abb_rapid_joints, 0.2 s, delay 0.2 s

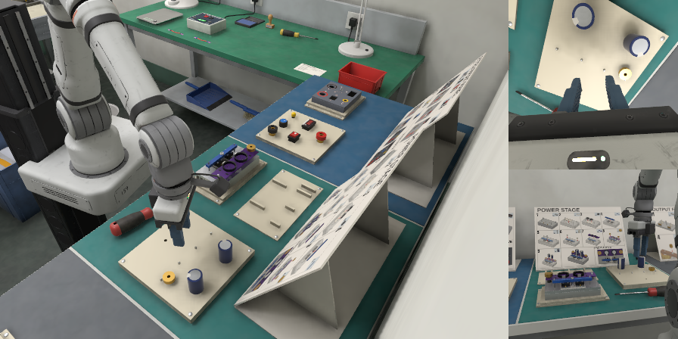R joints 27 18 108 1 54 -44, 485 -218 96, 0 1 -100, 27 -96 -1, 36. Torso joints 418. Camera 790 -610 671, -28 71 -65, 92 39 3
MoveAbsJ [27.5,17.8,108.3,0.9,54.3,-43.9], vmax, fine, tool0;
g_MoveTo 35.8;
Set_torso [417.9];

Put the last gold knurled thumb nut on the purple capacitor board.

MoveAbsJ [33.5,23.8,104.0,-0.1,52.5,-64.0], vmax, fine, tool0;
